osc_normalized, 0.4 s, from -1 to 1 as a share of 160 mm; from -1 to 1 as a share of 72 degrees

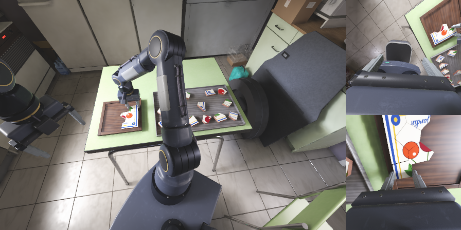R 467 -391 34, 0 0 -100, 80 60 0, 49. L 373 -59 318, 0 0 -100, 0 -100 0, 110. Base. Head -60 55. Camera 8 -64 687, 28 -49 -82, -87 -49 0

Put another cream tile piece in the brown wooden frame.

[0.003, 0.001, 0.000, 0.000, 0.000, 0.000, -0.16, 0.000, 0.000, 0.000, 0.000, 0.000, 0.000, -1.00, 0.000, 0.000, 0.000, 0.000, 0.000]
